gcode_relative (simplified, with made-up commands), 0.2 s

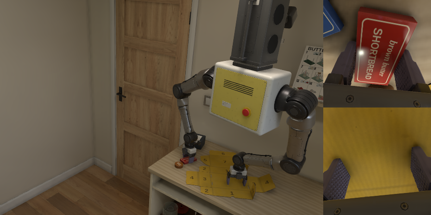R 191 76 15, 0 0 -100, 71 -71 0, 89. L 134 439 17, 0 0 -100, -16 -99 0, 55. Base. Camera -1137 -660 1076, 62 69 -38, 76 -65 6

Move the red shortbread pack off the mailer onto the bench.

T1 G91 G1 X0.0 Y0.0 Z0.0 A0.0 B0.0 C0.0 S89.5
T2 G91 G1 X0.0 Y0.0 Z0.0 A0.0 B0.0 C0.0 S65.9
